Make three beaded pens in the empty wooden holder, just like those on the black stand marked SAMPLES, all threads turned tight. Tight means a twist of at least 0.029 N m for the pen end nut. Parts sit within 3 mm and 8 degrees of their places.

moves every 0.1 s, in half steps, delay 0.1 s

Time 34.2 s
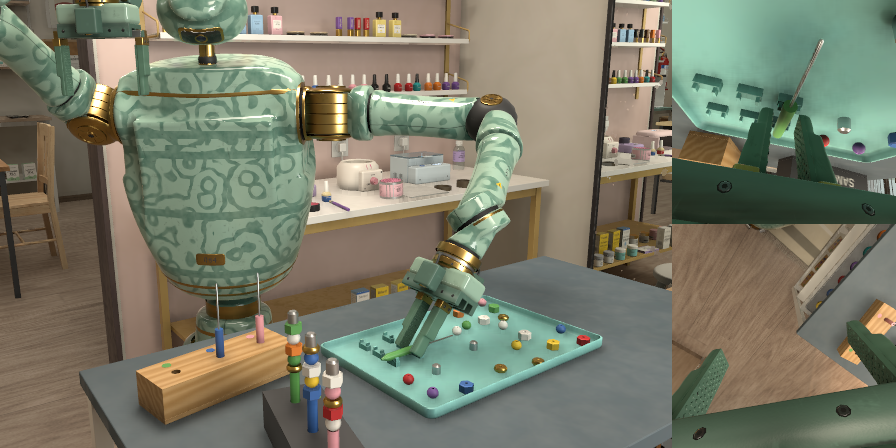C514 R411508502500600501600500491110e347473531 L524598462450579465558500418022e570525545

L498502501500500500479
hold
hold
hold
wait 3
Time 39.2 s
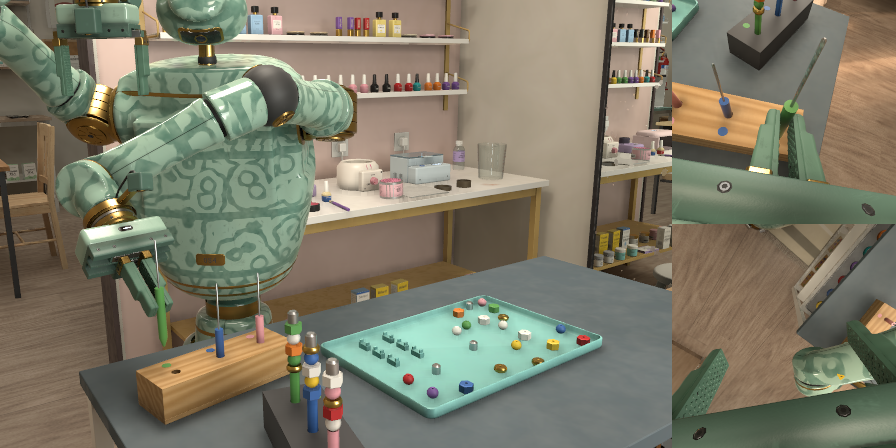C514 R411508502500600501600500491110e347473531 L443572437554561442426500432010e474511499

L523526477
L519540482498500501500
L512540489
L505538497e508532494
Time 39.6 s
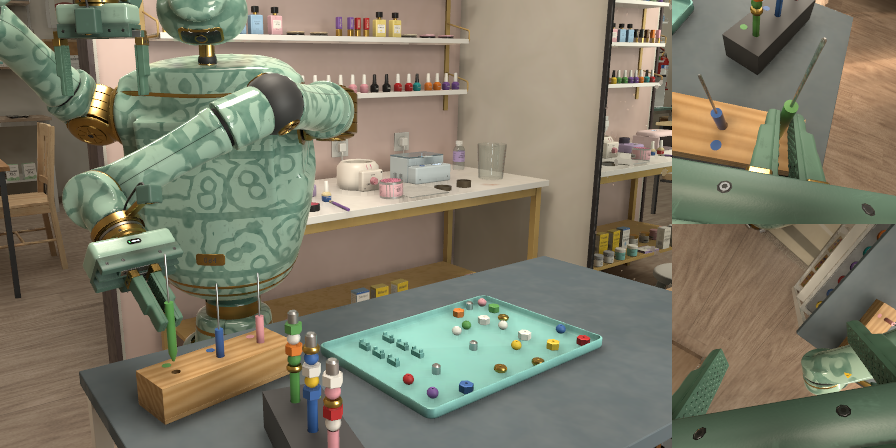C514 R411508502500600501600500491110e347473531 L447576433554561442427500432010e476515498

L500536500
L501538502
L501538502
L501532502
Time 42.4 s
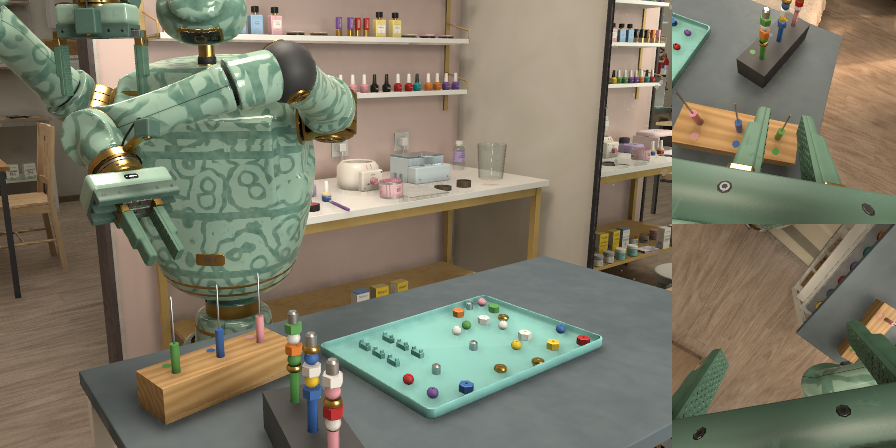C514 R411508502501600501600500491110e347473531 L447555440552564443427499432027e481502499

L604502543517500515500
L608506545517498515500
L609506547517498515500
L609508547518498516500
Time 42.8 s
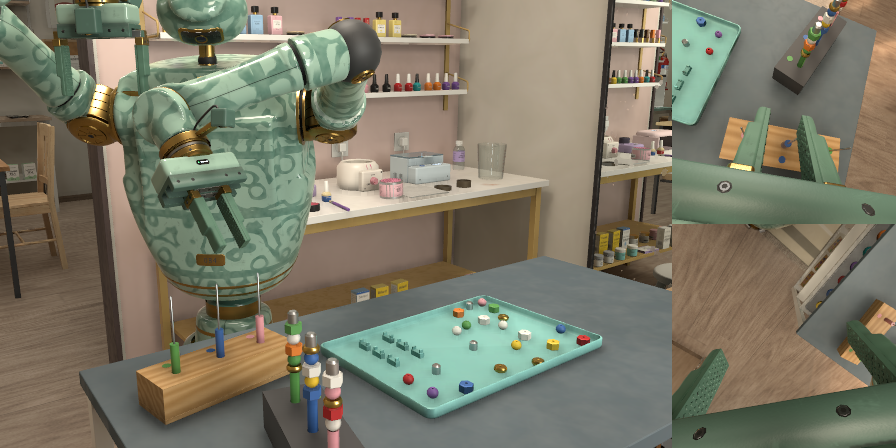C514 R411508502500600501600500491110e347473531 L468555448545574450426499432027e506495500

L609508547518498516500
L611508546518498516500
L610506548519500514500
L608506548519500514500
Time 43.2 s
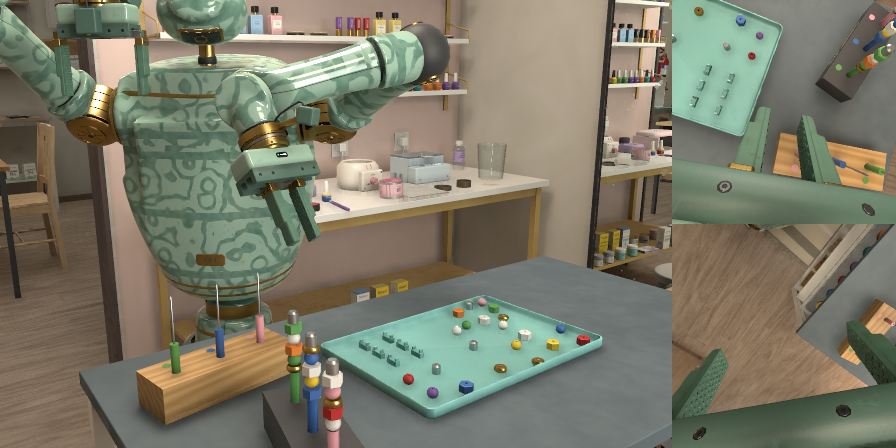C514 R411508502500600501600500491110e347473531 L491556457535585460427499432027e533496509

L608506548518498516500
L606506546518498516500
L608506545517500515500
L609506547517500515500
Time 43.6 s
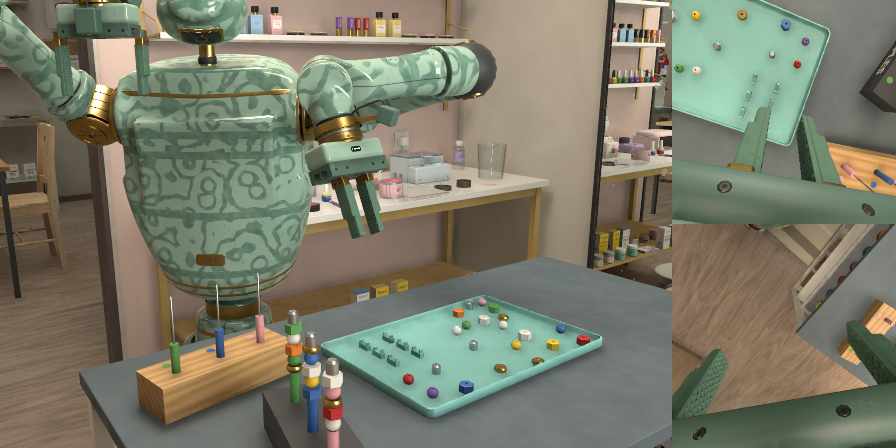C514 R411508502500600501600500491110e347473531 L512556467525592471427499432027e555503524

L609506547519498514500
L608506548519498514500
L606506546517500515500
L608504548518500516500
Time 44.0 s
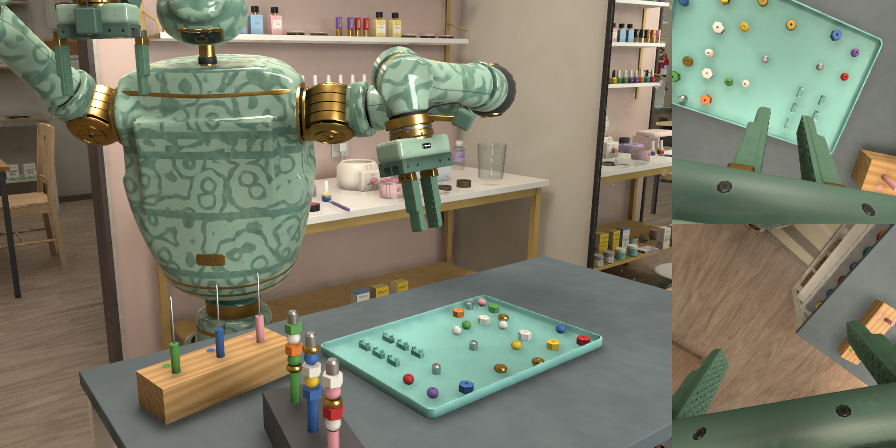C514 R411508502500600501600500491110e347473531 L535556476515597483427500432027e568512542

L608504548518500516500
L604506546517500515500
L599508542516500513500
L576526533513500508500
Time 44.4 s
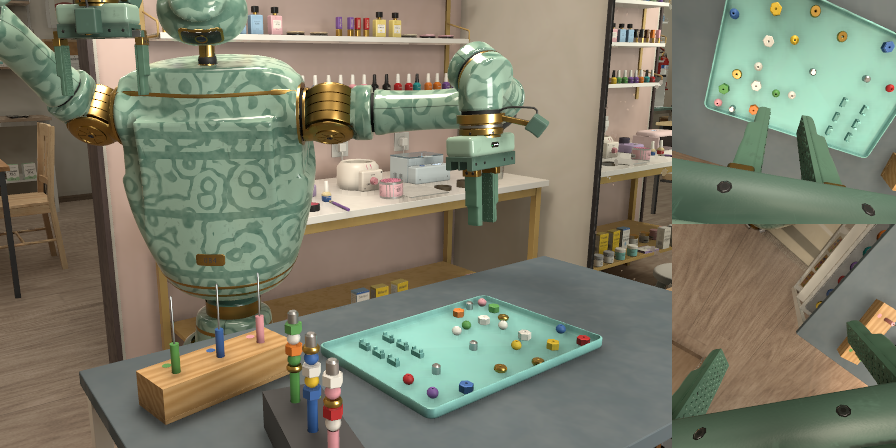C514 R411508502500600501600500491110e347473531 L556557485503600495427499432027e573519556

L548554521508498504500
L522584511506498501500
L508604504
L501614502
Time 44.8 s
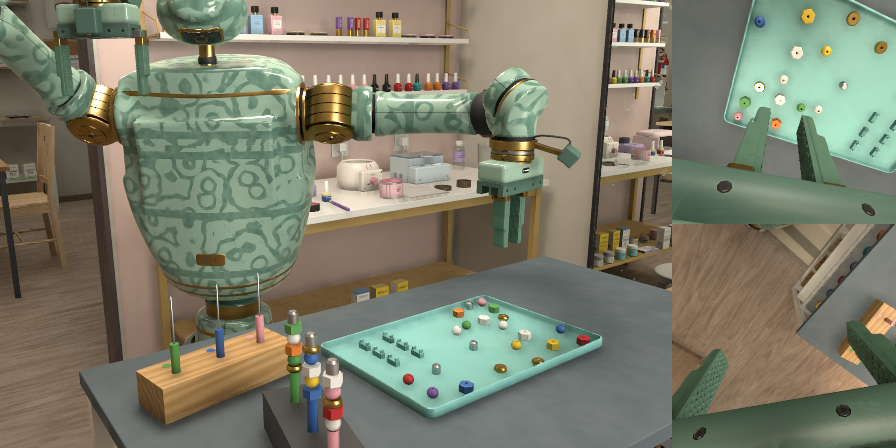C514 R411508502500600501600500491110e347473531 L565569489500600501427500432027e574523561

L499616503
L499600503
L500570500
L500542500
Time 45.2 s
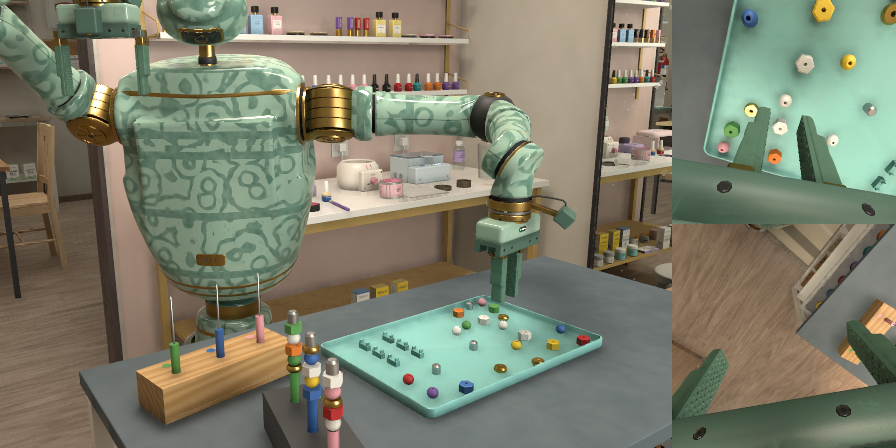C514 R411508502500600501600500491110e347473531 L565590489500600501427501432027e574524560

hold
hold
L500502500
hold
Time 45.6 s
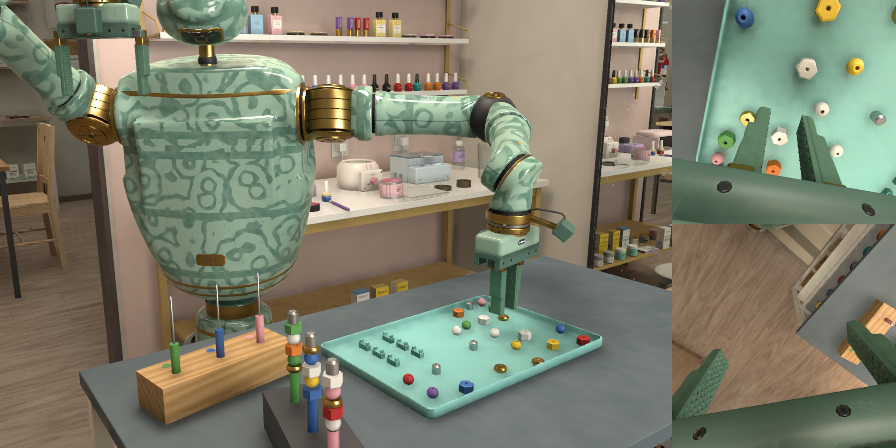C514 R411508502500600501600500491110e347473531 L565594489500600500427500432027e574525560

hold
L499502498500494500500
L498502497500488500500
L494502492500476500500
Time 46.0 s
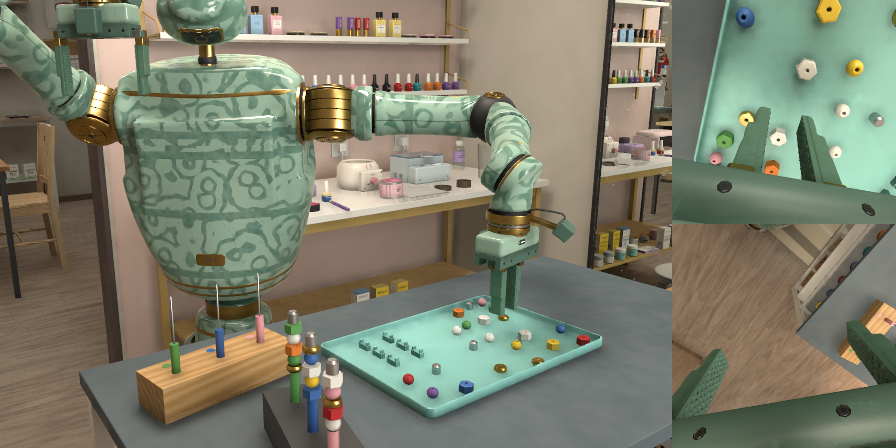C514 R411508502500600501600500491110e347473531 L565594489500600500429500430027e574525560

L490502490500468500500
L489502488500464500500
L491502487500462500500
L491502487500460500500
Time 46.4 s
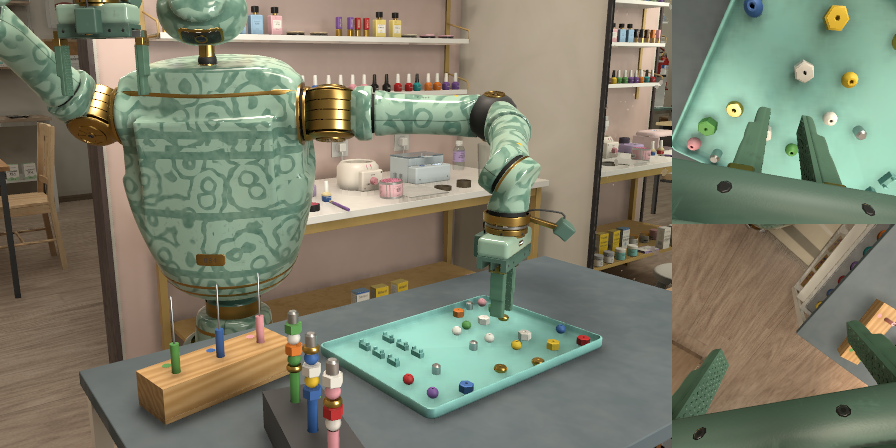C514 R411508502500600501600500491110e347473531 L563594486500600500446500416027e574524557

L491502487500460500500
L489502488499460498500
L489500488499460498500
L491500487500462500500
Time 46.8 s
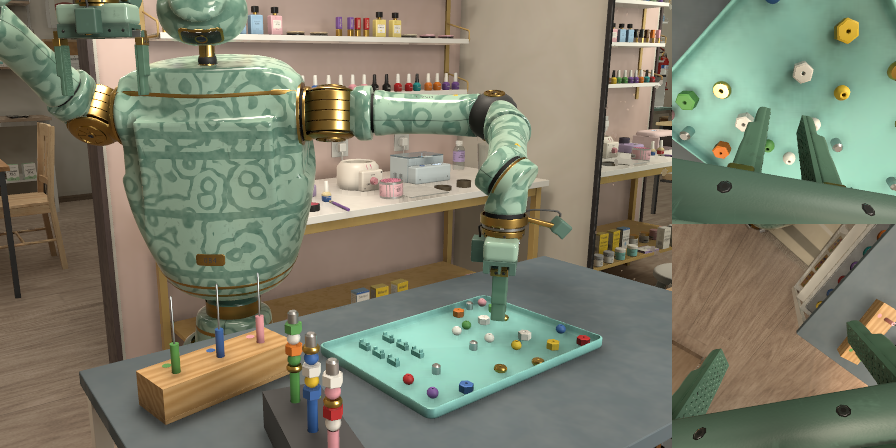C514 R411508502500600501600500491110e347473531 L561594484500600500473500404027e573524554

L491502487500462500500
L491504487500460500500
L491502487500460500500
L491502487500460500500
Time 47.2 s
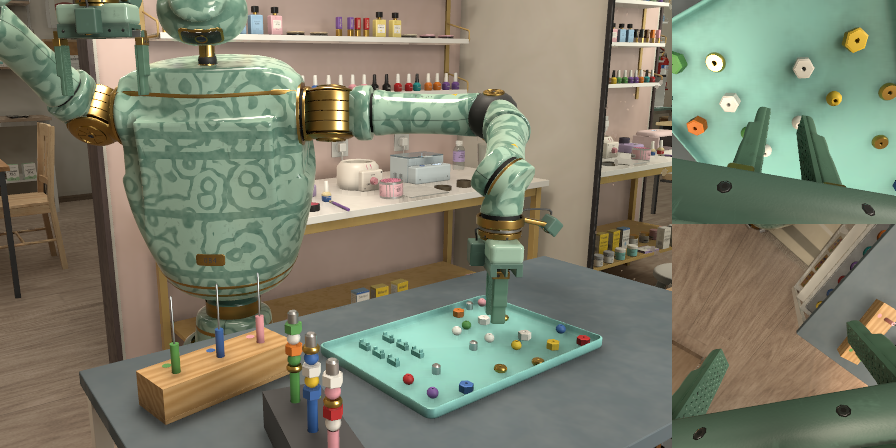C514 R411508502500600501600500491110e347473531 L559594481500600500501500400027e572523551

L490502490500462500500e498488487
L490502490502464499500
L491500487499466498500
L493504490500472500500
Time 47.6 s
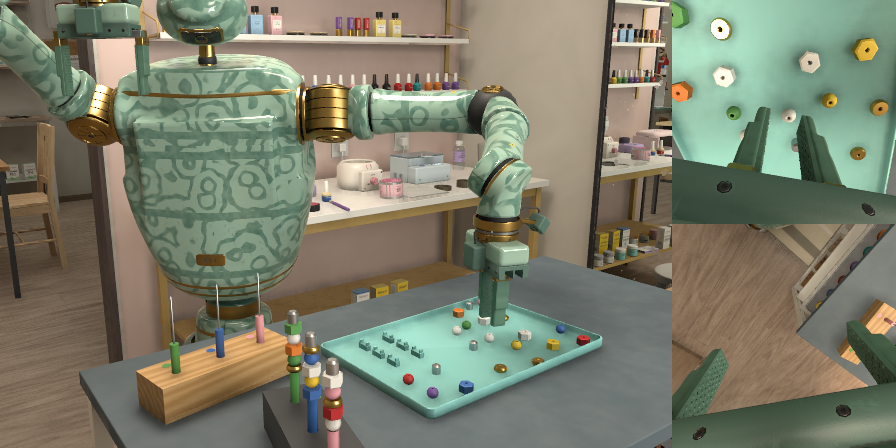C514 R411508502500600501600500491110e347473531 L557594478500600500528500404027e571521548

L497502495500482500500
L499502498500490500500
hold
hold
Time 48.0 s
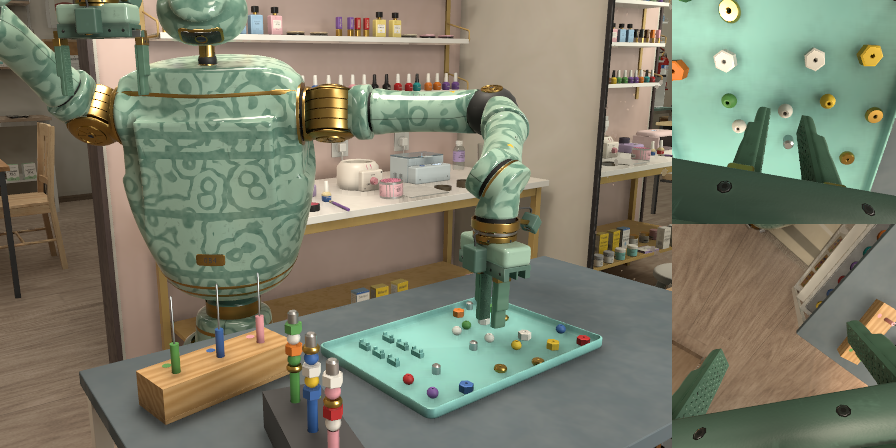C514 R411508502500600501600500491110e347473531 L557594477500600500540500408027e571521546

L500510500
L499518498
L499526498
L499530498
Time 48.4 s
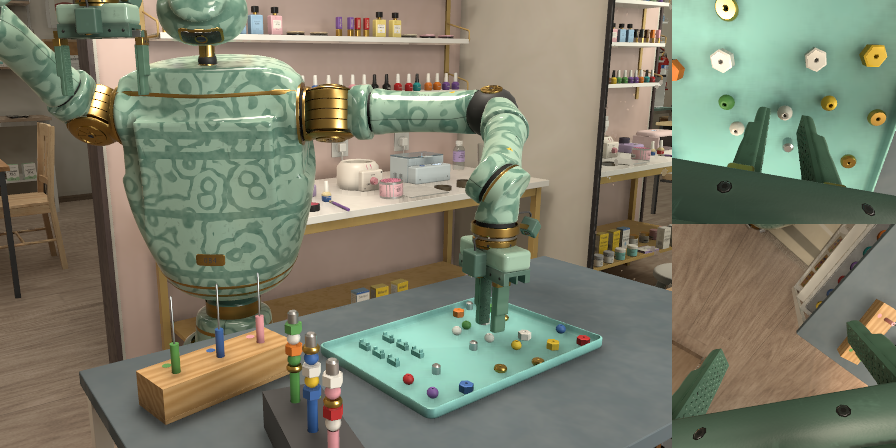C514 R411508502500600501600500491110e347473531 L557596477500600500540500408027e570521546

L500528500
L500522500
hold
hold
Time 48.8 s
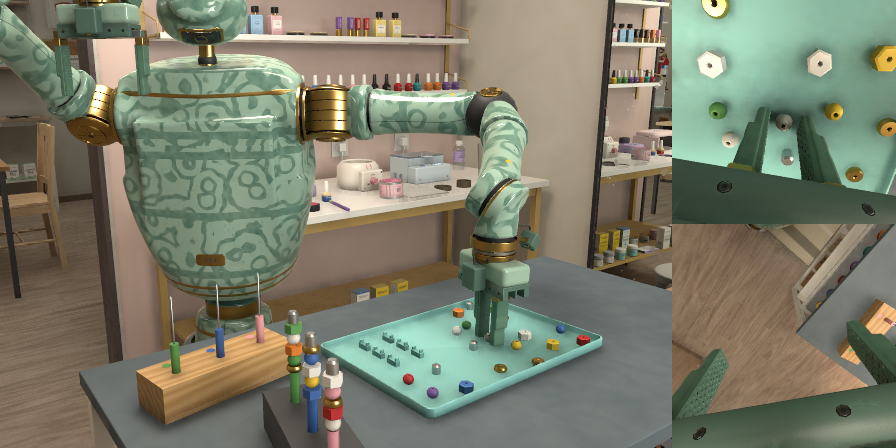C514 R411508502500600501600500491110e347473531 L556601477500600500539500408027e570522544

hold
L501502502500500500474
hold
hold
hold
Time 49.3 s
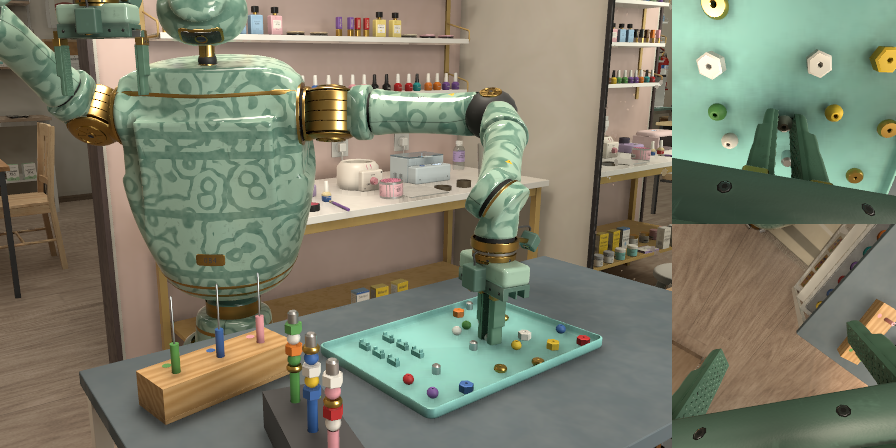C514 R411508502500600501600500491110e347473531 L557601477500600500539500408013e570522544

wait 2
L500488500
L494470499
L477454494
L455446487
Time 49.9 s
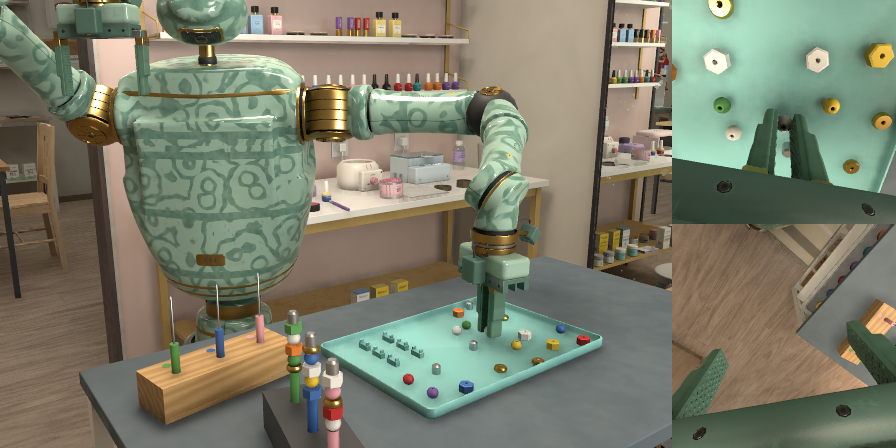C514 R411508502500600501600500491110e348473531 L556597476500600500539500408013e570522545

L429446481
L412454478
L405458475e476464454
L403458474500502500500
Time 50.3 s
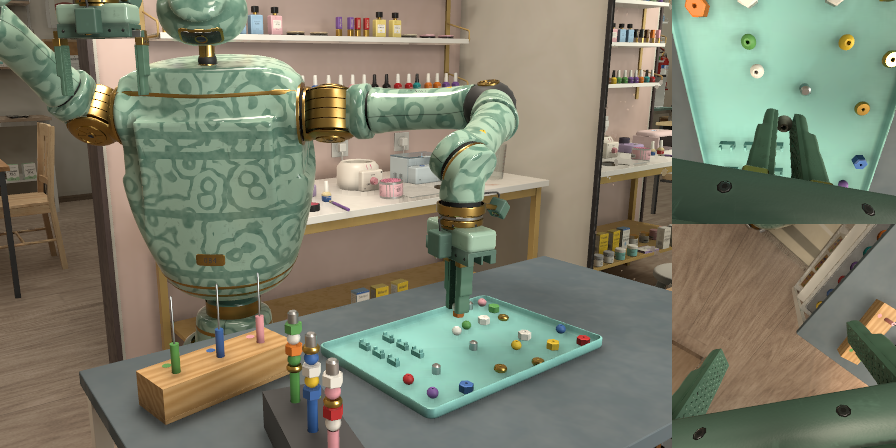C514 R411508502500600501600500491110e348473531 L541586473500600500540500408013e568519540

L403458474
L403460474
L403458474
L403458474
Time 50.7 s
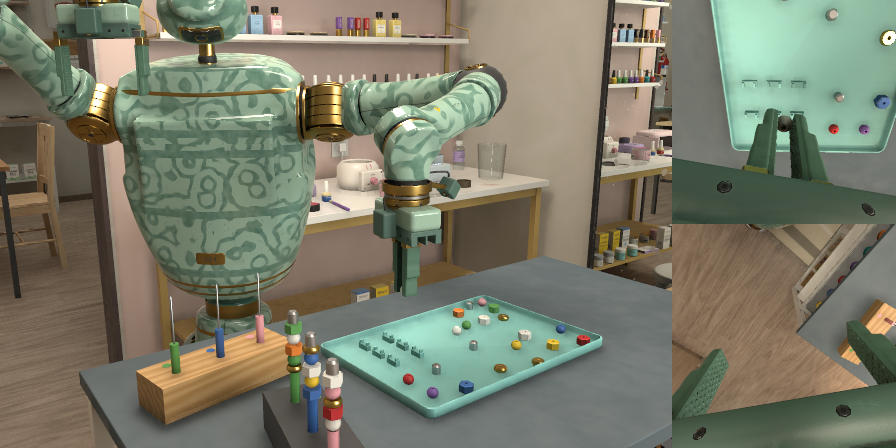C514 R411508502500600501600500491110e347472531 L521577467500600500539500408013e561512529

L403458474
L403458474e437458451
L404458476e434458453
L403458474e428460455
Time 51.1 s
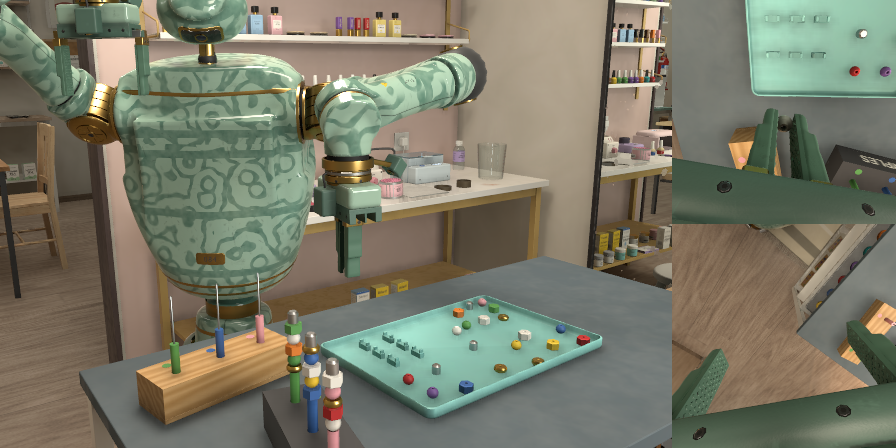C514 R411508502500600501600500491110e347472531 L500568462500600500539500408013e549505518

L404458473
L407458474
L416466480
L428476484
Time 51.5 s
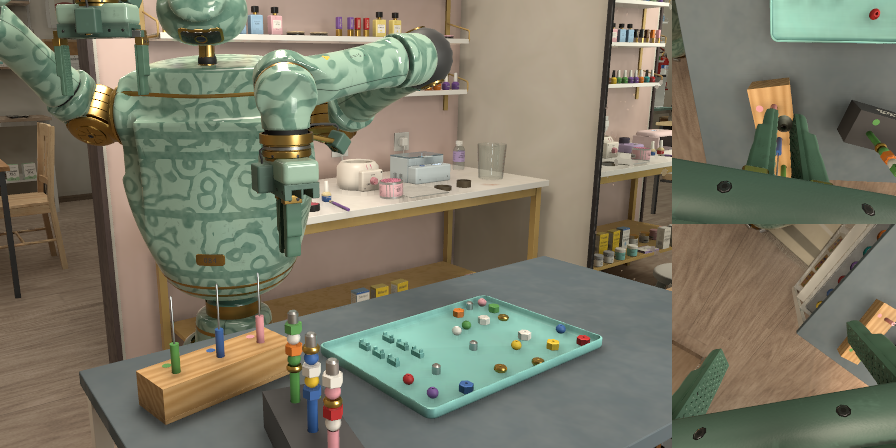C514 R411508502500600501600500491110e348473531 L481559457500600500539500408013e534498509

L452496489
L475514495
L492516498
hold
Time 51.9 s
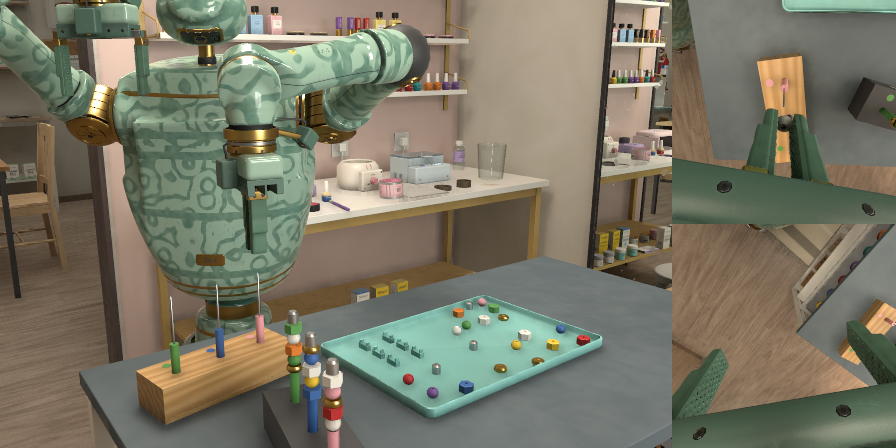C514 R411508502500600501600500491110e348473531 L472558455500600500539500408013e525497505

hold
L501502502
L501504502
L501514502
L502524503
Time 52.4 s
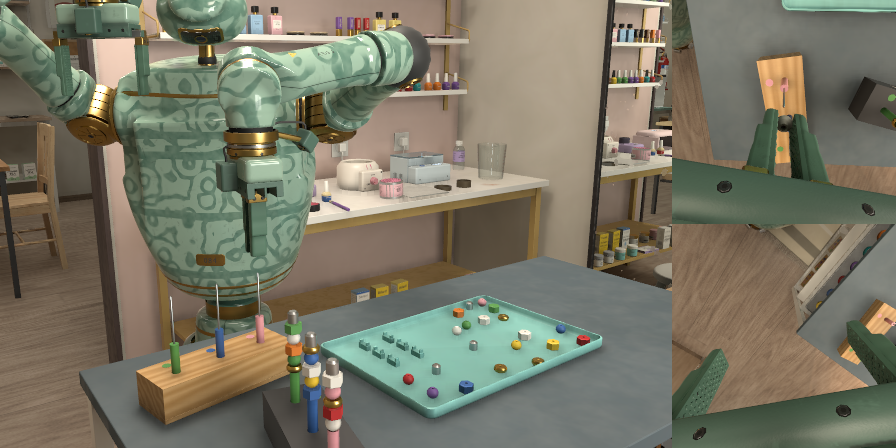C514 R411508502500600501600500491110e347473531 L472559455500600500539500408013e525497504

L502530503
L502530503
L501524502
L500516500
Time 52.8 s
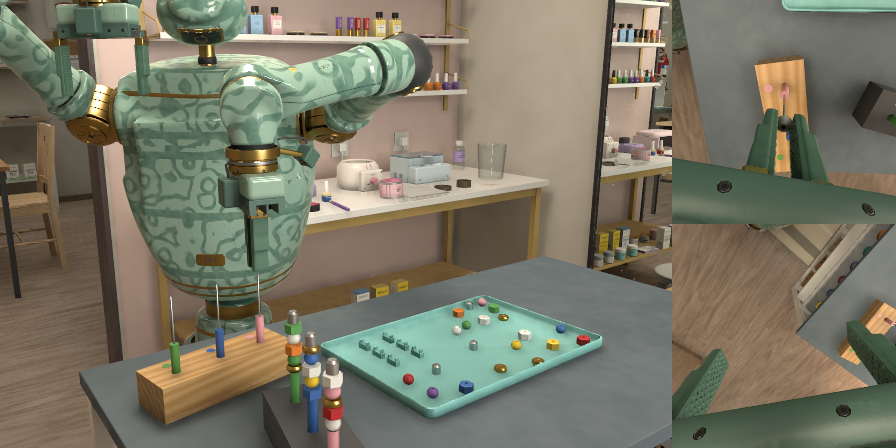C514 R411508502500600501600500491110e347473531 L472565455500600500539500408013e525500504

L500508500
hold
L501502502
hold
L501504502
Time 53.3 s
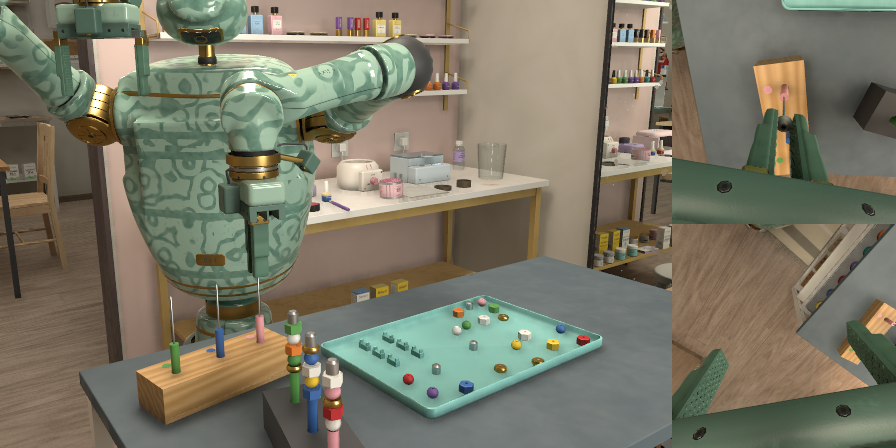C514 R411508502500600501600500491110e347473531 L472566455500600500539500408013e526501503

L500516500
L500532500
L498550501e497512495
L500558500
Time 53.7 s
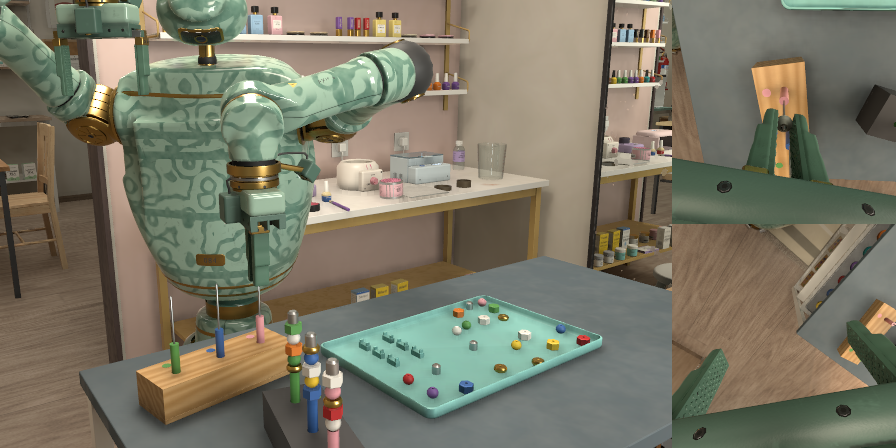C514 R411508502500600501600500491110e347473531 L472570455500600500539500408013e526503503

L501554502
L501542502500500500511
L499524503
hold
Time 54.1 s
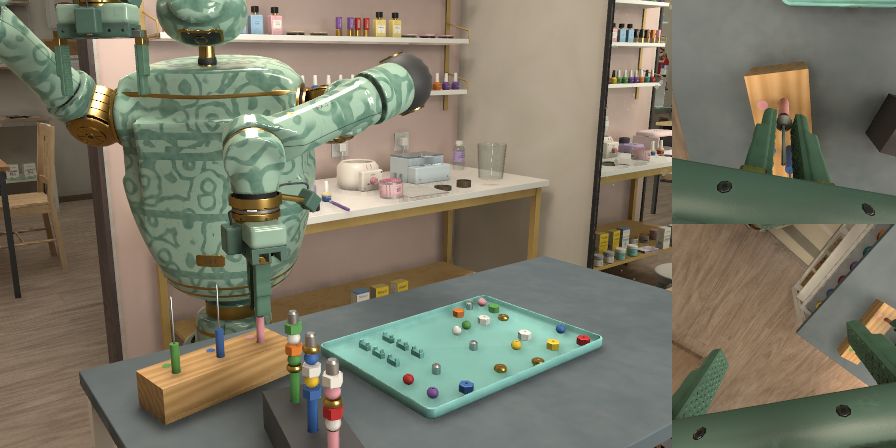C514 R411508502500600501600500491110e348473531 L472580455500600500539500408024e525507501

hold
L500502500
hold
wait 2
L499486503
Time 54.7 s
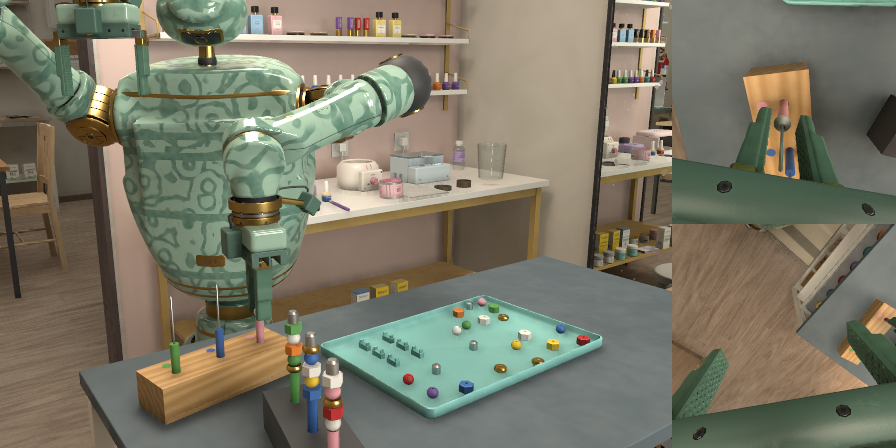C514 R411508502500600501600500491110e348473531 L472581455500600500539500408024e525508501

L501466502
L500436500
L503418501
L519422504500502500500
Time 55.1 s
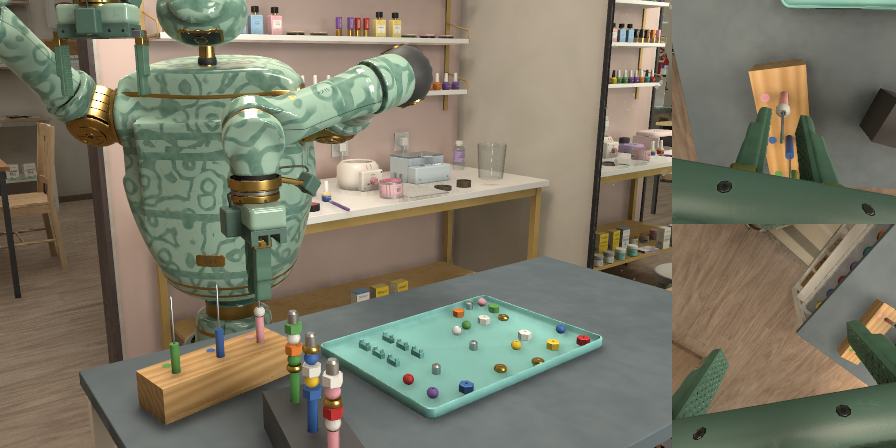C514 R411508502500600501600500491110e348473531 L472571455500600500539500408024e525504502

L544446508500506500500
L574482513500510500500
L593508516500512500496
L604522518502514499500e574516541
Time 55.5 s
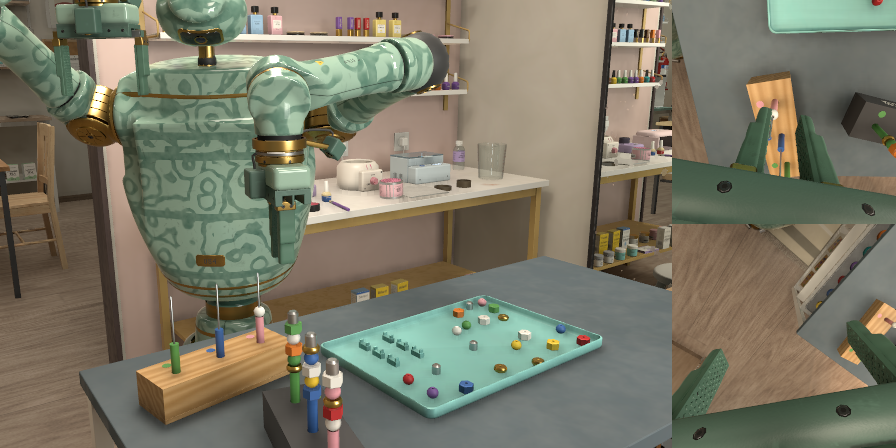C514 R411508502500600501600500491110e348473531 L483562456500600499534500406022e532499507

L606524520502516499500e568516543
L606526520500516500500e566518547
L607526519500514500500
L606524517500514500500
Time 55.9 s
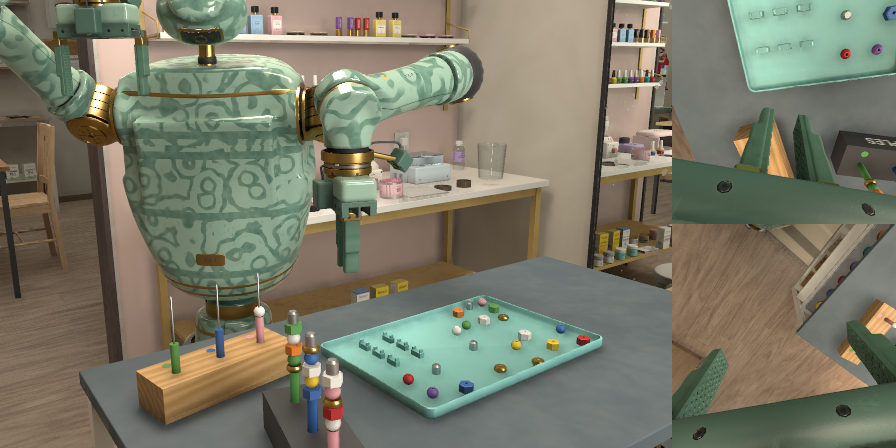C514 R411508502500600501600500491110e347473531 L505567460500600500524500403020e548504516

L604524518502514499500
L606526520502514499500
L606526520499514498500
L606526517499514498500
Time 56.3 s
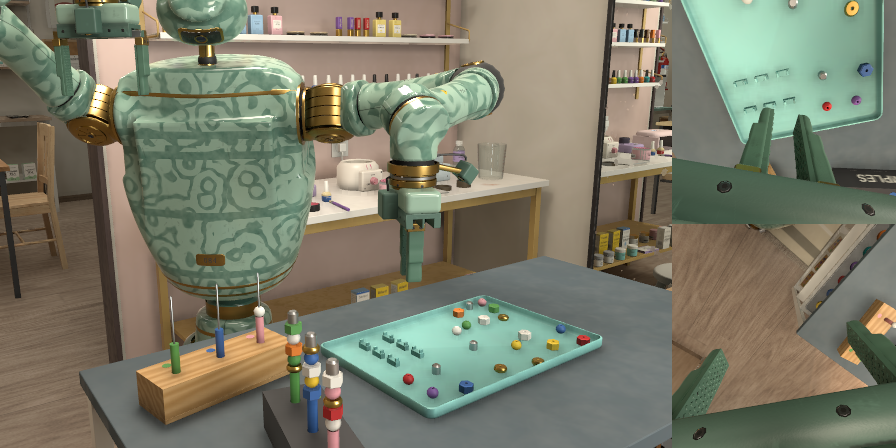C514 R411508502500600501600500491110e347473531 L527572463500600501514501401020e559511527

L604524518500514500500
L606526520500516500500
L606526520500516500500
L607524519500514500500
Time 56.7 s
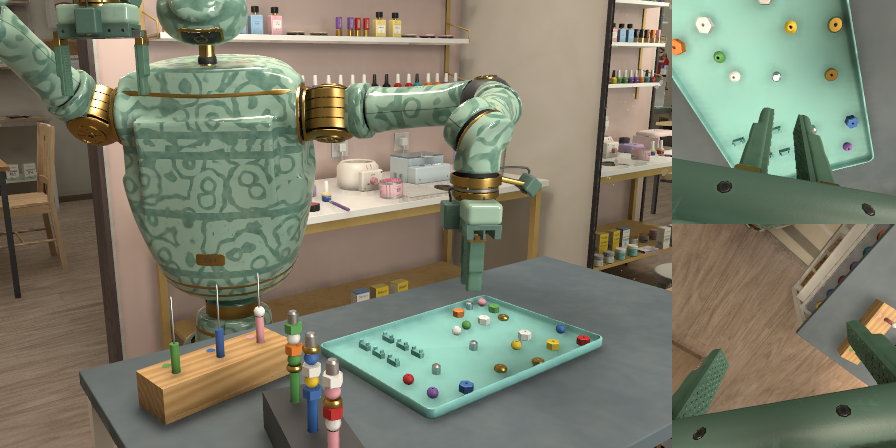C514 R411508502500600501600500491110e347473531 L549577467499600500503500400020e566516537

L606524517499514498500
L604524518499514498500
L604526518499514498500e507502514
L599524517500514500500
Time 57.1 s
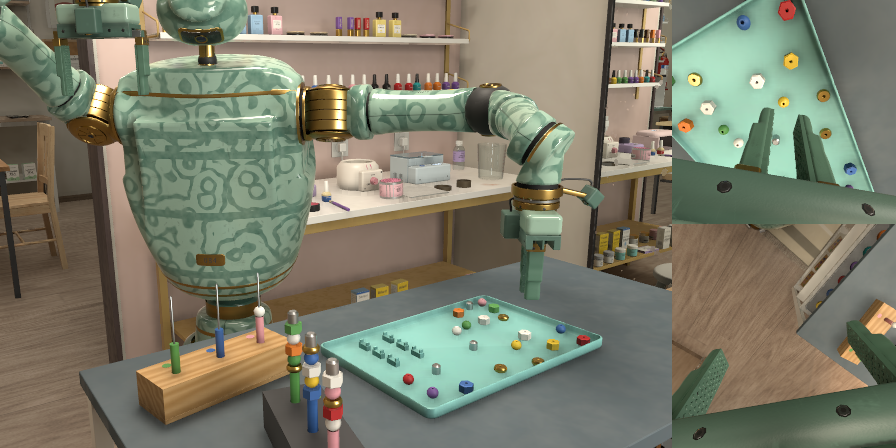C514 R411508502500600501600500491110e347473531 L571581471499600500492500400020e569520543

L592522515499512498500
L571518512499510498500
L546512507499506498500
L520504501
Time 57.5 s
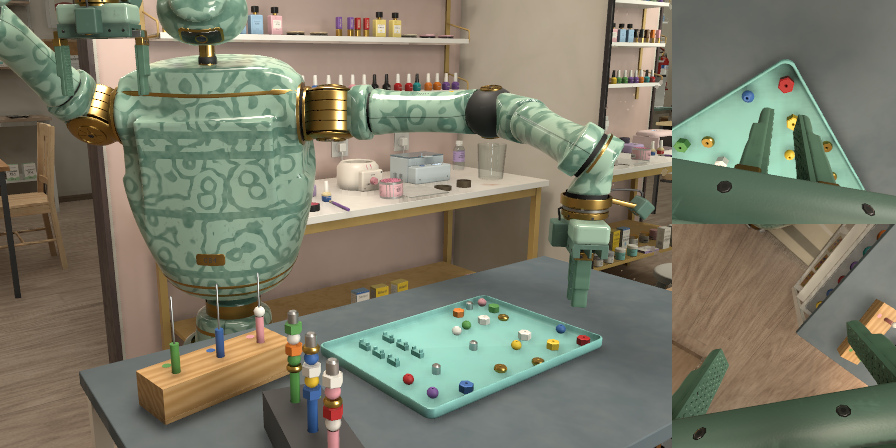C514 R411508502500600501600500491110e347473531 L589585473499600500484500401020e569521543

L504502499
hold
hold
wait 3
L497502499
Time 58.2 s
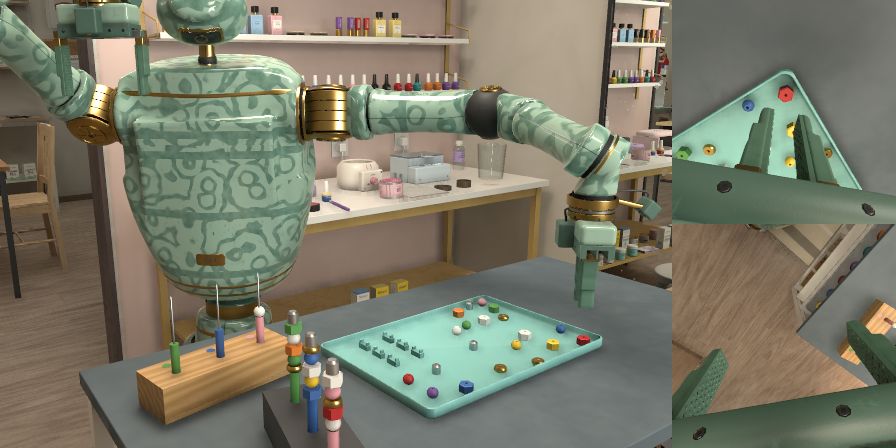C514 R411508502500600501600500491110e347473531 L590585473500600500484500401020e569521543

hold
hold
hold
R500508500 L500506500e501512502
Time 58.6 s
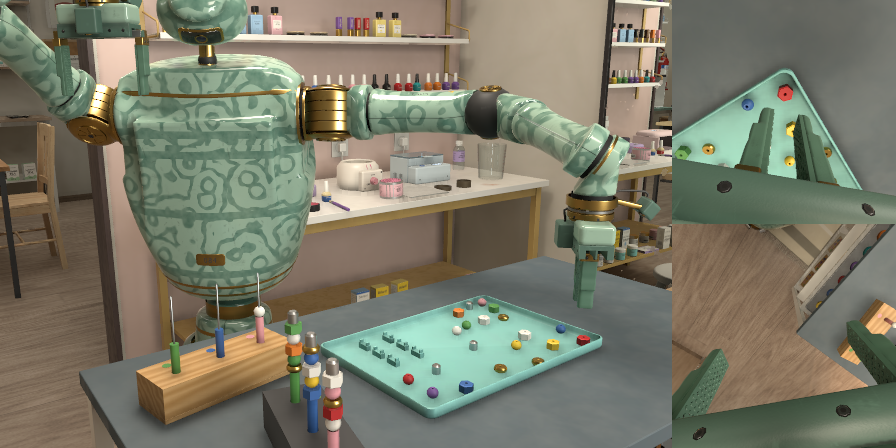C514 R411508502500600501600500491110e347473531 L590585473500600500484500401020e569521543

R499522498e499516496 L502520499502502499500e503540501
R499540498e498532489 L503538501e504566502
R499546498e497538488 L503544501e505572504
R501538502e499534491 L503534501e506562505
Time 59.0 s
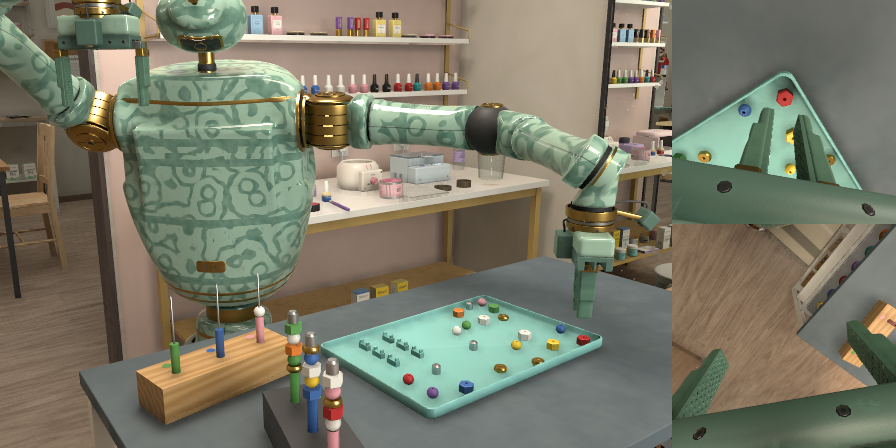C514 R411514502500600501600500491110e347477530 L589591473500600501483501402020e569529543

R500518507e501518497 L503516501e503542505
Re501502502 L500502500497500499500e502522503
hold
hold
